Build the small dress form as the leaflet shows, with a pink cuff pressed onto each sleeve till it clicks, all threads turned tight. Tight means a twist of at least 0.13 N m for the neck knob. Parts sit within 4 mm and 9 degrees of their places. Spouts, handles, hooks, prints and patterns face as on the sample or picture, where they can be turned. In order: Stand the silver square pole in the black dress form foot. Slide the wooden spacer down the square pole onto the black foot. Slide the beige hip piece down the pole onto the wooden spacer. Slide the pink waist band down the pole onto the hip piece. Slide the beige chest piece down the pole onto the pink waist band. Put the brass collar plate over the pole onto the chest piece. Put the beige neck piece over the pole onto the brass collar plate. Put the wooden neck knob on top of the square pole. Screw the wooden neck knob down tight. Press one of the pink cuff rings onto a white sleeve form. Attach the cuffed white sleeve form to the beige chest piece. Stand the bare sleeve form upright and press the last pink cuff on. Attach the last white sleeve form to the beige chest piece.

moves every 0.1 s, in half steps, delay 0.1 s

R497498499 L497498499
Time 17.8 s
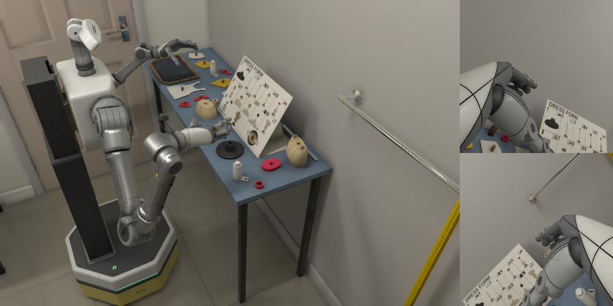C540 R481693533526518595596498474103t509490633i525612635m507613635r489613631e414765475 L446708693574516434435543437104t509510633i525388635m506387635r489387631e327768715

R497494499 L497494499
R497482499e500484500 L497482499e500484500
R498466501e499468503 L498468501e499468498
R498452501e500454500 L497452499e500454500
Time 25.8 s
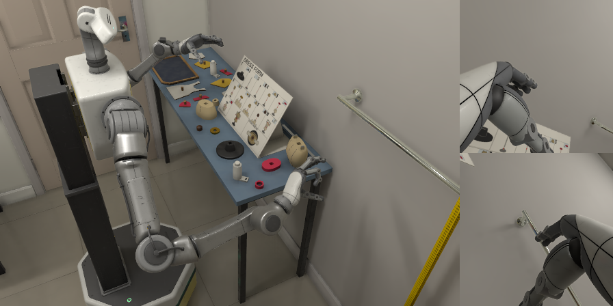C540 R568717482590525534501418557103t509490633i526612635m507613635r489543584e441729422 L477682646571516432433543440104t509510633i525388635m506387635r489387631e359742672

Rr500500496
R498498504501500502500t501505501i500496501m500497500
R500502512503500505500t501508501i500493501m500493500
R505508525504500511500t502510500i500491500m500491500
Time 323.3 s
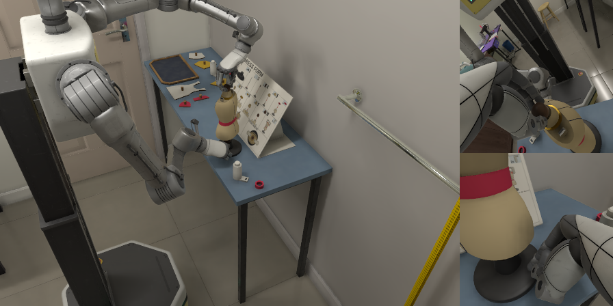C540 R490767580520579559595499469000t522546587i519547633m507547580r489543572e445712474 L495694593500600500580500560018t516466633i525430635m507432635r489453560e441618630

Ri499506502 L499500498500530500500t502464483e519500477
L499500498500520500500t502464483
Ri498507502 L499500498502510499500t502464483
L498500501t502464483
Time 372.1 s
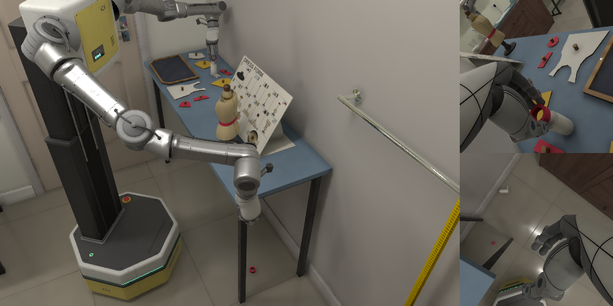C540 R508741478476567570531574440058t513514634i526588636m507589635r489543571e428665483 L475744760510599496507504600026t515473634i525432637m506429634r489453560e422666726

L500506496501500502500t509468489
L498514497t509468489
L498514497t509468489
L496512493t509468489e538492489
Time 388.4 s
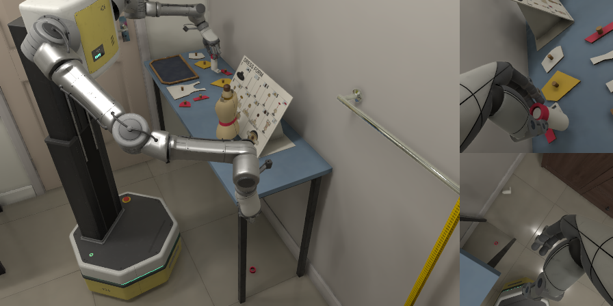C540 R508738481478566571533574441058t513514634i526588636m507588635r489543571e424668479 L475741759514598511436501577027t515471634i526430635m507426635r489453560e383666734

R498428575519504477500 L509434453486500499500t502479494
R499426580523506477500 L515440431481500500500t502479494
R500426579528508476500 L519442419477500500500t502479494
R500428579528508476500 L521442413475500501500t502479494
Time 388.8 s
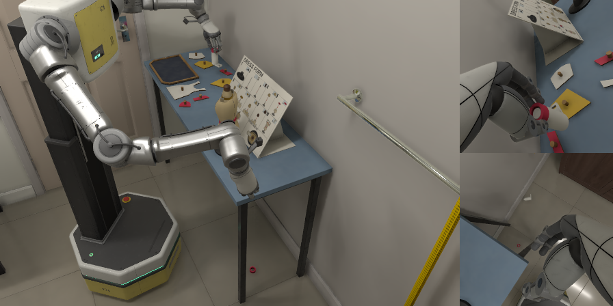C540 R508723497489560579543575449058t513514634i526588636m507588635r489543571e412675473 L478728750514599502436508576027t515471634i526430635m507426635r489453560e379660736

R500428582530510475500e467532503 L520442412474500499500t502479494
R500430582532510476500 L520444412474500499500t502479494
R499430577533510478500 L520446412474500499500t502479494
R499432577534512480500 L521448411472500500500t502479494e512506497
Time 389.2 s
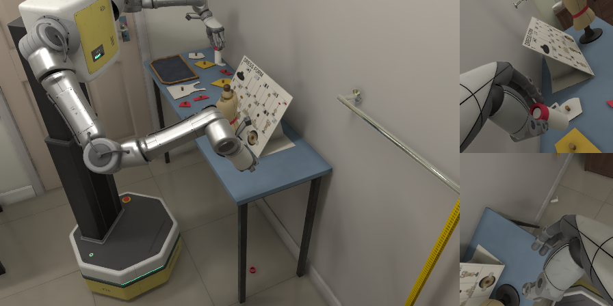C540 R509708514504544590553576461058t513514634i526588636m507588635r489543571e404682473 L483717731514598485436521574027t515471634i526430635m507426635r489453560e379660736

R501434576534512480500 L521450411471500499500t502479494e514510496
R501438576534512480500 L520452409471500499500t502479494e515516494
R501440572533512481500 L520456409469500500500t502479494e517524490
R501438572534512482500 L521458406467500499500t502479494e522530487
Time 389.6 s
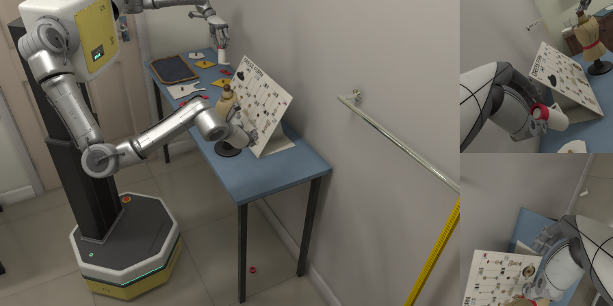C540 R510693531517520596561575474058t513514634i526588636m507588635r489543571e399691480 L488706711514593466436535568027t515471634i526430635m507426635r489453560e381661736

R501440572535512481500 L521462406467500499500t502479494
R501442572535514481500 L523464405465498500500t502479494
R500442570534514482500 L522466403465500500500t502479494
R501444572532512483500 L522470403464500498500t502479494m500512495
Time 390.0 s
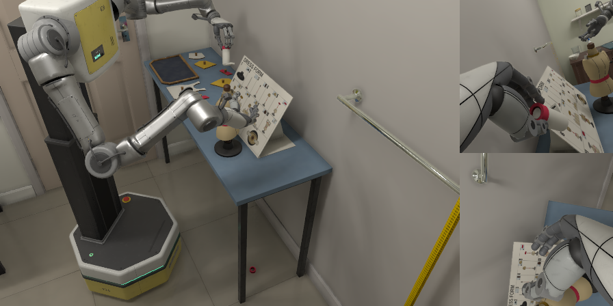C540 R511680546527494596568572485058t513514634i526588636m507588635r489543571e397700492 L493698691515582445436550558027t515471634i526430635m507426635r489453560e385668733

R506448573529510485500e505524567 L522472403464498498500t502479494e526550466
R507460563522506489500e510508541 L521472402462498499500t502479494e528550465
R508474544e515498514 L521472402465500500500t502479494
R505488525e513494499 L521472402467500499500t502479494
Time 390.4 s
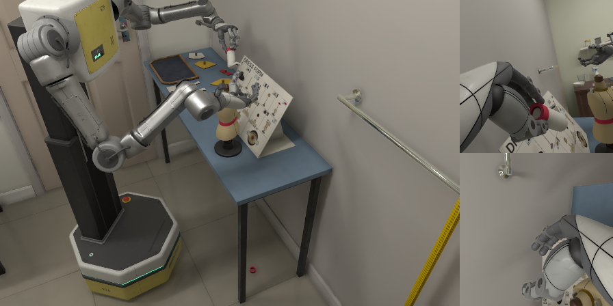C540 R512669561532473591574567494058t513514634i526588636m507588635r489543571e397705505 L499691670515565426436564543027t515471634i526430635m507427635r489453560e390678726

R501494509502500499500e508494498 L521468399467498499500t502479494
Re502498499 L521468402467498499500t502479494
L519466403469498500500t502479494
L520464404471498499500t502479494
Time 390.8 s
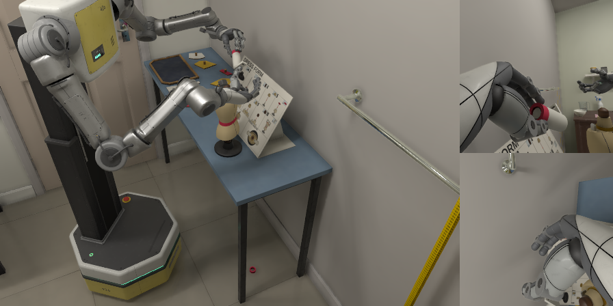C540 R514667564532471590575566495058t513514634i526588636m507588635r489543571e399704505 L504685648516546412436572526027t515471634i526430635m507427635r489453560e397688717

L522464403473500498500t502479494i499509497
L522464403474500499500t502479494
L522460403475498501500t502479494e546530445
L520460404475498501500t502479494e545528443
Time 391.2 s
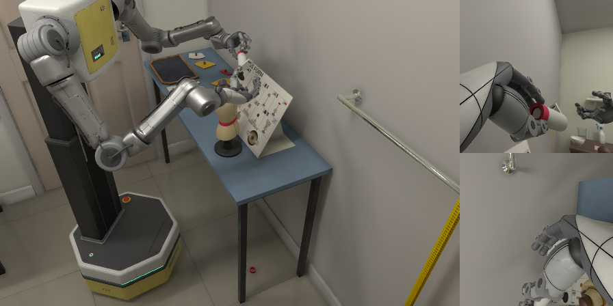C540 R513667564532471590575566495058t513514634i526588636m507588635r489543571e399704505 L510677628516527405436576511026t515471634i526430635m507427635r489453560e405697705

L520460404476498498500t502479494e546528433
L517462408476498498500t502479494
L516464414478498499500t502479494
L514472429484500500500t502479494
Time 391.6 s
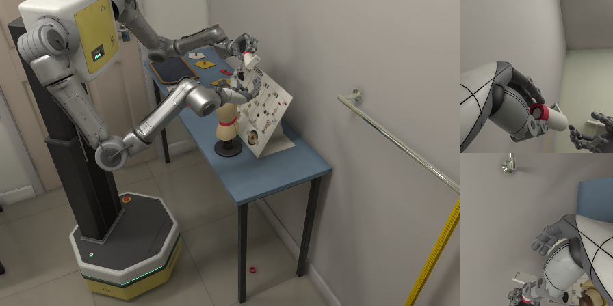C540 R513667564532471590575566495058t513514634i526588636m507588635r489543571e399704505 L515668608516509402436577497026t515471634i526431635m507427635r489453560e415703692

L509480453488500500500t502479494
R497498499 L502488476t502479494
L498494492t503479494
L497496499t503479494
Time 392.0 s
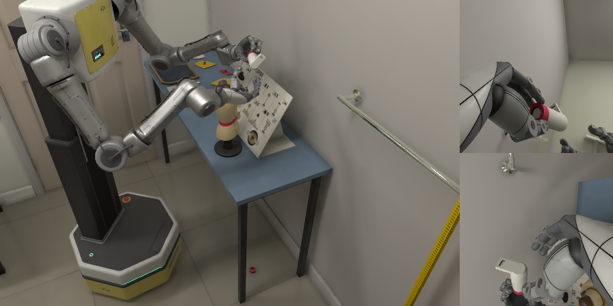C540 R514667564531471590575566495058t513514634i526588636m507588635r489543571e399704505 L518663596516500401436576490026t515471634i526431635m507427635r489453560e420706682

Lt503479494
hold
hold
hold
R496498498
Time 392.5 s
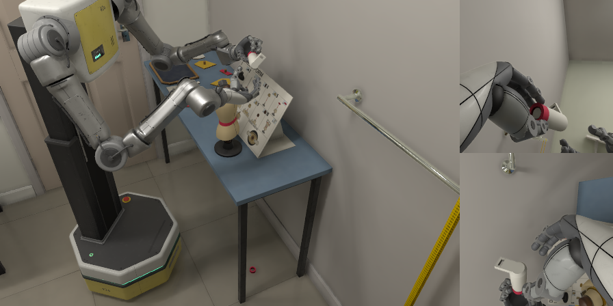C540 R514667564531471590575566495058t513514634i526588636m507588635r489543571e399704505 L518663596517500401436577490026t515471634i526431635m507427635r489453560e420706682

hold
R496498498
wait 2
R503496505502498499500
R510494517
R515490533504496500500e528488509
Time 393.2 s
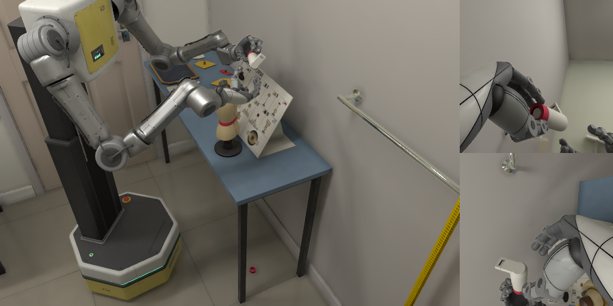C540 R514667565531470590575566496058t513514634i526588636m507588635r489543571e399704505 L518663596517500401437577490026t515471634i526431635m507427635r489453560e420706682

R518484545t500502500i500498500m500498500e536480497
R515484545t501505500i500495500m500495500e534482498
R511484538m500495500e529484501
R505488527t501504500i500495500m500496500e521486499
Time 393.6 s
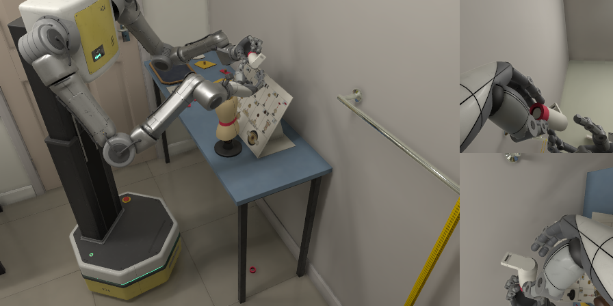C540 R518664574529469590575566499051t513517634i526585636m507584635r489543571e405701506 L518663597517500401436577490026t515471634i526431635m507427635r489453560e420706682

R504490519t500503500i500498500e516488495
R501496509t500509499i499495499m500496499r500500498e510492497
Rt500501500i500499500m500499500r501500500e506496499
Rr500500501
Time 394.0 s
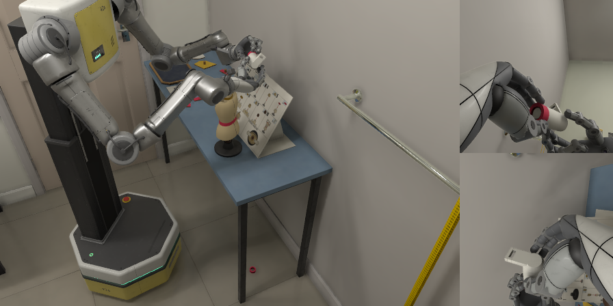C540 R519663577529469590575566499040t514523634i525580635m506580635r489543570e408699506 L518663596517500401437577490026t515471634i526431635m507427635r489453560e420706682

Rt500499500i500499500m500499500r500500501
Rt501504500i500494500m500495500
hold
Rt501504500i500494500m500495500
Rt501503500i500494500m500495500
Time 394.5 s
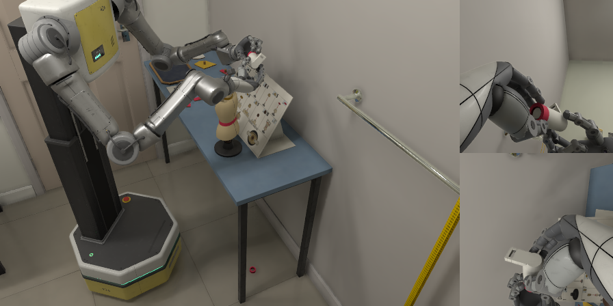C540 R519663577529469590575566499034t514525634i526575636m506576635r489543572e408699506 L518663596517500401437577490026t515471634i526431635m507427635r489453560e420706682

Rt501503500i500494500m500495500
Rt500499500i500499499m500498500
Rt500507499i499497499m500499499r500500499
Rt501514497i499494498m500496498r500500497
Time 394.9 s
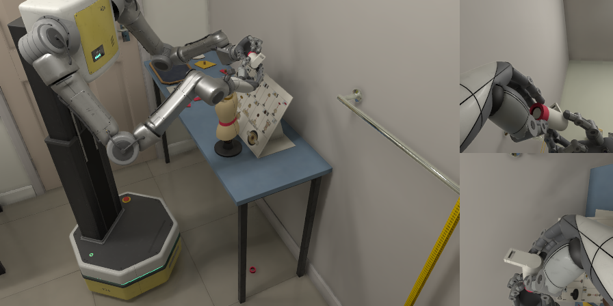C540 R519663577529469590575566498032t514524634i526572636m506572635r489543572e408699506 L518663597517500401437577490026t515471634i526431635m507427635r489453560e420706682

Rt502519495i499491498m500493497r500500497
Rt501517496r500500497
Rt501517496i499490497m500492497r500500497
Rt501516496r500500497
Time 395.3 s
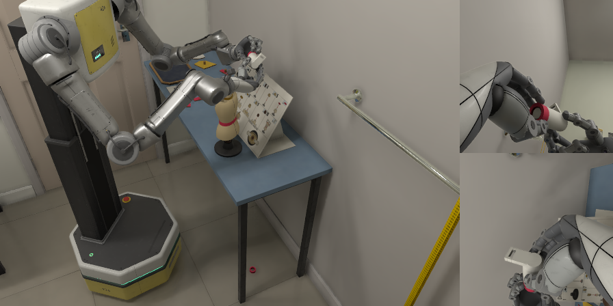C540 R519663577529469590575566499029t515527634i526572636m507572635r489543568e408699506 L518663596517500401436577490026t515471634i526431635m507427635r489453560e420706682

Rt501517496m500492498r500500497
Rt501517496r500501497
Rt501517496r500501497 Lt503484496i499506498m499509497
Rt501517496r500501497 Lt501495499i500502499m500503499
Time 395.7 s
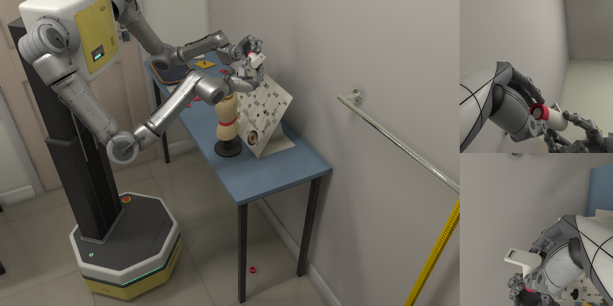C540 R519663577529469590575566499028t515527634i526571635m507572635r489544564e408699506 L518663596517500401437577490027t515471634i526430635m507427635r489453560e420706682

Rt501517496 Lt500501500i500499500m501500500
Rt501517496r500501498 Lm500499500
Rt501517496 Li500499500m500499500
Rt501517496r500502499 Lt500501500i500499500m500499500
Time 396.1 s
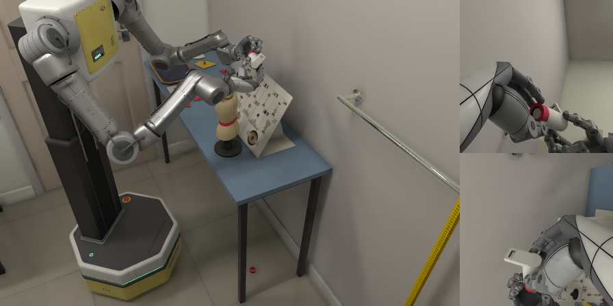C540 R519663577529469590575566499028t515527634i526571635m507572635r489545561e408699506 L518663596517500401437577490030t515473634i527429635m507425635r489453560e420706682

Rt501517496 Lt500503500i500497500m500497500
Rt501517496 Lt499507500i500493500m500493500r500501503
Rt502517496i498491498 Lt499508500i499490500m500492500r500503507
Rt502517496 Lt499505500m500495500r500503507
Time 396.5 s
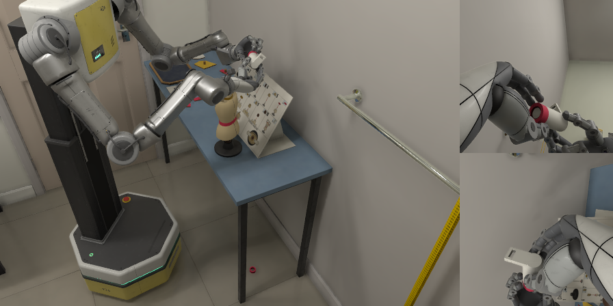C540 R519663577529469590575566498028t515527634i526571635m507572635r489547560e408699506 L518663596517500401437577489043t514479634i526422635m507418635r489455564e420706682

Rt502517496 Lm500499500r500502506
Rt502517496 Lr500501504
Rt502517495 L496498500r500500503
Rt502517495 L494498510
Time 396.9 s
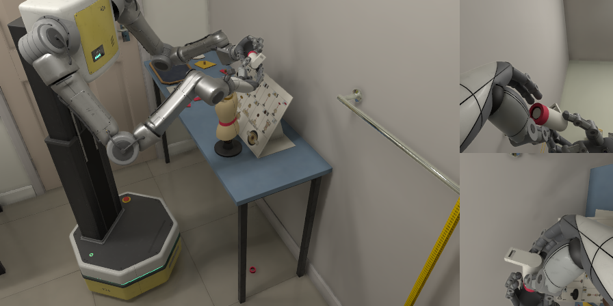C540 R519663577529469590575566498029t515527634i526572636m507572635r489547560e408699506 L518663596517500401437577489048t513482634i526418635m507417635r489457570e420706682

Rt502517496 L494496525
Rt501517496 L489496544
Rt501517496 L487498557e478498522
Rt502517496 L489498551e482498517
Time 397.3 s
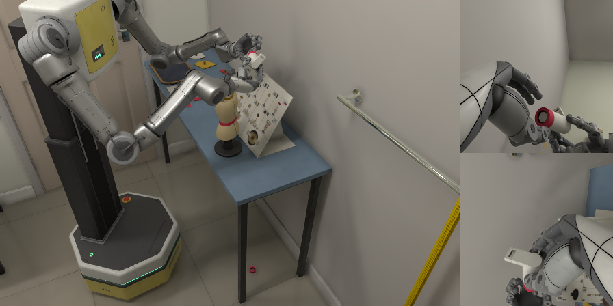C540 R519663577529469590575566499029t515527634i526572636m507572635r489547560e408699506 L516663605517500401436577490048t513482634i526418635m507417635r489456571e416706686

Rt502517496 L491498536e490500511
Rt502517496 L496498516e497500502
Rt502517496 Le502500499
Rt502517496
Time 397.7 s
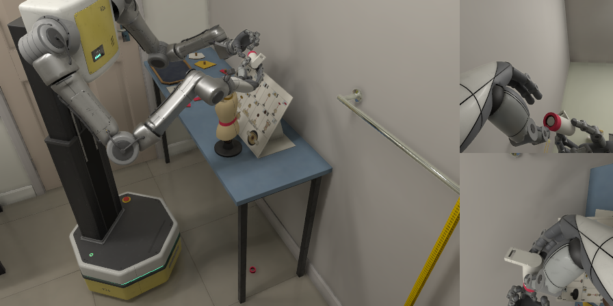C540 R519663577529469590575566498029t515527634i526572636m507572635r489547560e408699506 L516663610517500401437577489048t513482634i526418635m507417635r489456571e414706688

Rt502517496
R495496499t502517496
R495494499497498499500t502517496
R493494497490498499500t501517496
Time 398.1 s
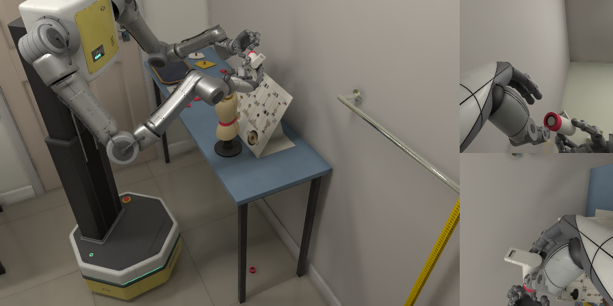C540 R519663577529470591575566498029t515527634i526572636m507572635r489547560e408699505 L516663610517500401437577489048t513482634i526418635m507417635r489456571e414706688

R492492495480498498500t501517496 L496498498
R490488494472498496500t502517496
R486484497466498497500t502517496
R483484499463498496500t501517496
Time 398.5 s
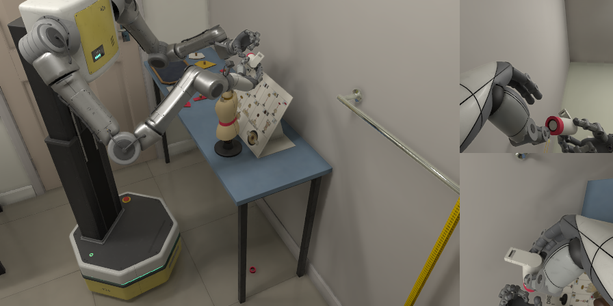C540 R517662577527487595576563487029t515527634i526572636m507572635r489547560e411695500 L516663610517500401437577489048t513482634i526418635m507417635r489456571e414706688

R476486498460498496500t501517496
R470486497460498496500t501517496
R462486495461496497500t501517496
R455488494463496496500t501517496
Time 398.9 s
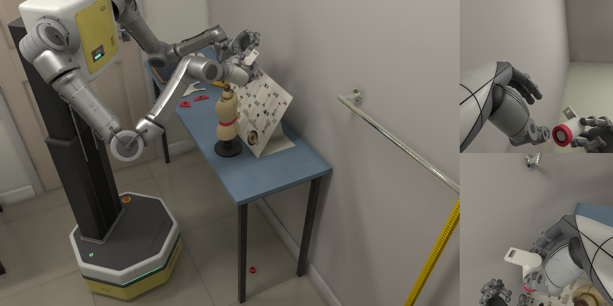C540 R513661577526510596578556473029t515527634i526572636m507572635r489547560e415690496 L516663610517500401437577489048t513482634i526418635m507417635r489456571e414706688

R447488497462496495500t501517496
R445490498462496495500t501517496
R441492498461496497500t501517496
R439498499461496497500t501517496
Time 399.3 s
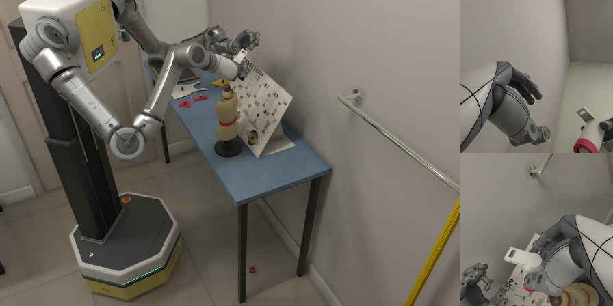C540 R502660575525536590581544460029t515527634i526572636m507572635r489547560e417684489 L515663610517500401437577489048t513482634i526418635m507417635r489456571e414706688

R441506498461498497500t501517496
R446514499461496497500t501517496e515468482
R451526499461496497500t502517496e514472485
R456542501461496497500t502517496e509482492
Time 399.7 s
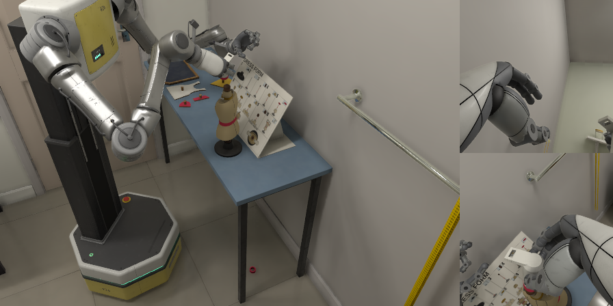C540 R491663574525559577582529451029t515527634i526572636m507572635r489547560e420678485 L515663610517500401437577489048t513482634i526418635m507417635r489456571e414706687

R464562503461496497500t501517496e504496500
R472576503461496497500t501517496e500502504
R479590503461498497500t501517496e497510507
R483598503463498496500t501517496e494514510
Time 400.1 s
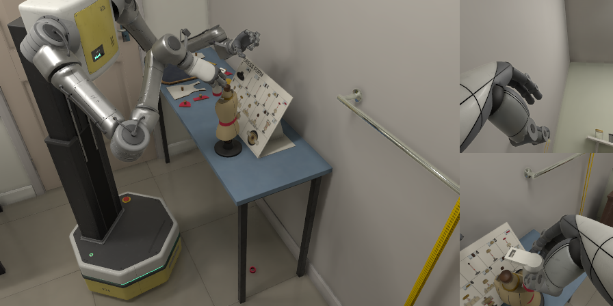C540 R484678574526577558584512447029t515527634i526572636m507572635r489547560e421676485 L515663610517500401437577489048t513482634i526418635m507417635r489456571e414706687

R488594503471498499500t501517496e492518510
R489580502478498499500t501517496e491518508
R493558500488498500500t501517496
R496538498t502517496
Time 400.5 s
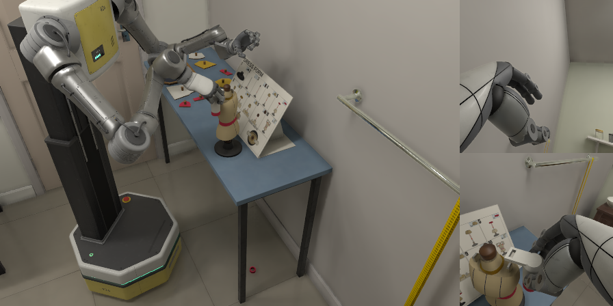C540 R483698574527587541585499447029t515527634i526572636m507572635r489547560e419681487 L516663610517500401436577489048t513482634i526418635m507417635r489456571e414706688

R498518497t502517496
Rt501517496m499492497
Rt501517496
Rt501517496
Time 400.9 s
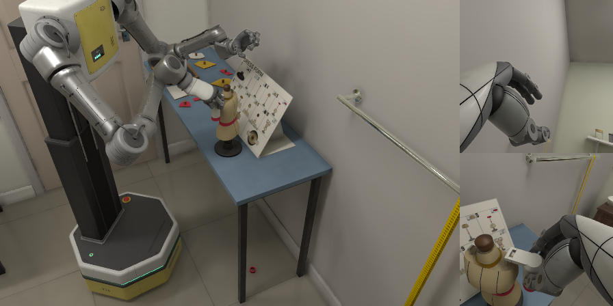C540 R483701574527587541585499447028t515527634i526572636m506572635r489547560e418682487 L515663610517500401437577490048t513482634i526418635m507417635r489456571e414706688

R498498501t501517496
R500500504t501517496
R503504510499500498500t501517496
R504508511497500499500t501517496
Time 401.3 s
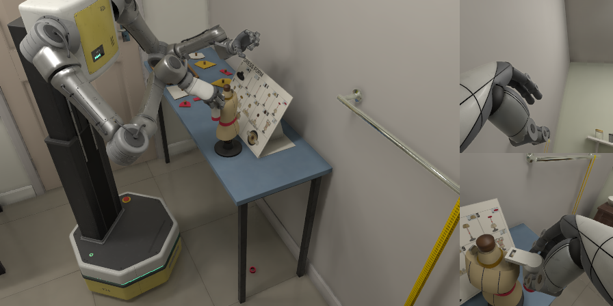C540 R483701575527587541585499447028t515527634i526572636m506572635r489547560e418682487 L515663610517500401437577489048t513482634i526418635m507417635r489456571e414706688

R505510509t501517496
R500510504t501517496
R498510501t501517496
R496512498t501517496
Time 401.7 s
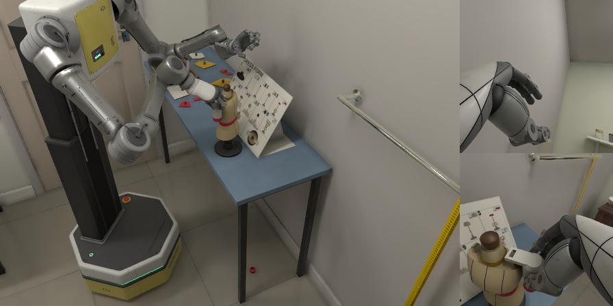C540 R484704577527588540585498447028t515527634i526572636m506572635r489547560e419683490 L516663610517500401436577489048t513482634i526418635m507417635r489456571e414706688

R498514497t501517496e497498495
R499514498500498500500t501517496
R499512498t501517496
R497506499500498500500t501517496
